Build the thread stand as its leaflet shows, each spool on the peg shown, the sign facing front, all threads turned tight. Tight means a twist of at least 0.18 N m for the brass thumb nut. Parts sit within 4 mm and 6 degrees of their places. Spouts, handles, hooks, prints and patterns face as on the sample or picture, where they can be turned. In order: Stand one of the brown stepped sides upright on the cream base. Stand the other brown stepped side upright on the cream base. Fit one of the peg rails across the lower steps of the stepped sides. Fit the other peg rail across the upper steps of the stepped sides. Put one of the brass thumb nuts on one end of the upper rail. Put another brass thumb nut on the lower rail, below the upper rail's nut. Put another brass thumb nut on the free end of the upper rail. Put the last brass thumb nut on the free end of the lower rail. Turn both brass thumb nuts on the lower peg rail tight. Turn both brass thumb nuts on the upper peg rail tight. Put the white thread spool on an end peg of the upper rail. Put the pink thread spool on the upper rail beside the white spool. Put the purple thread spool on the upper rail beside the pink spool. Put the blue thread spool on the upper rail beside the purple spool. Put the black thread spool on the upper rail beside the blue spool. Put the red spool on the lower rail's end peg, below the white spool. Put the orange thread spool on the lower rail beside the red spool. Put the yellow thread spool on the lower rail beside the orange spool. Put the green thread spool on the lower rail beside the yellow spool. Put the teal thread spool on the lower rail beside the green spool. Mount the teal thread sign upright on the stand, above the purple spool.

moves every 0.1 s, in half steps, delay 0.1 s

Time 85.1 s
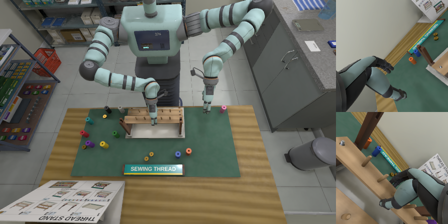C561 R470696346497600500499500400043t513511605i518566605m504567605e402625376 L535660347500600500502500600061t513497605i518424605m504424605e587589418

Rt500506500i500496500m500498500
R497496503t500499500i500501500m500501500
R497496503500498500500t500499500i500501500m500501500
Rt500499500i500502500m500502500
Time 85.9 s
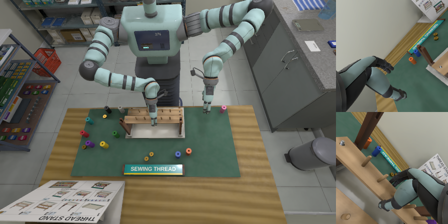C561 R470696346497600500499500400054t513506605i518572606m503572606e401625376 L535660347500600500502500600061t513497605i518424605m504424605e587589418

R497492503
R490478507
R480462514500496500500
R460450525500492500500
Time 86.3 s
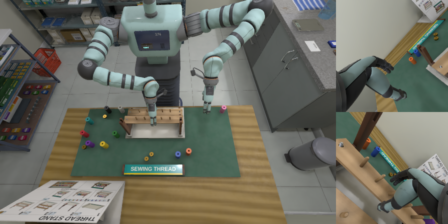C561 R469693347497600500500500400061t513503605i518576606m503576605e400624376 L535660347500600500502500600061t513497605i518424605m504424605e587589418

R438444534501490499500
R423446541501488499500
R423456541500486500500
R453476526
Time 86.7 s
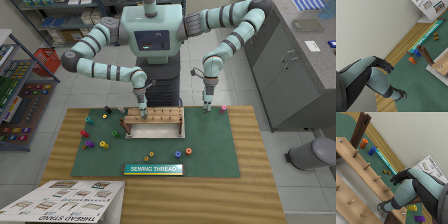C561 R455682354498600499508499400061t513503605i518576606m503576605e385616381 L535660347500600500502500600061t513497605i518424605m504424605e587589418

R484492510
hold
hold
hold
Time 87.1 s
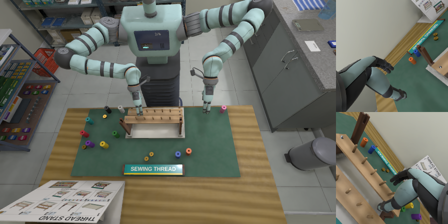C561 R451680356498600499510500401061t513503605i518576606m503576605e378613384 L535660347500600500502500600061t513497605i518424605m504424605e586589418

hold
Ri499501500m500499500
Rt500497500i498504500m500486496
Rt500492499i497509499m501468482
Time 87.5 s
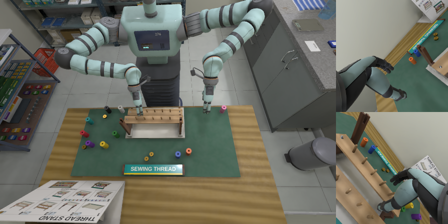C561 R451680356497600499510500401061t513502605i518576606m503575605e379613384 L535660347500600500502500600061t513497605i518424605m504424605e587589418

Rt500489499i496511499m501465467
Rt500490498i496509498m501475465
Ri498505499m501490475
Rt500497499
